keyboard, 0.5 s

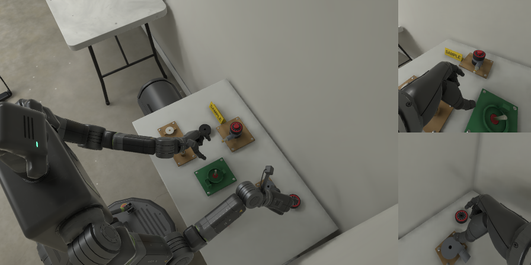R 301 1206 379, 31 82 49, 85 0 -53, 51, tips 15 2 124, 15 91 126, 6 44 75, -10 40 66, -22 39 60. L 6 1233 587, 59 79 -16, -23 -2 -97, 50, tips 15 -2 124, 15 -91 126, 6 -44 74, -10 -41 66, -22 -39 59. Base. Camera 1303, -2 88 47, 100 2 0

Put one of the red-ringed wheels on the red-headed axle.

L> a18 f24 w94 i1 q11 j2
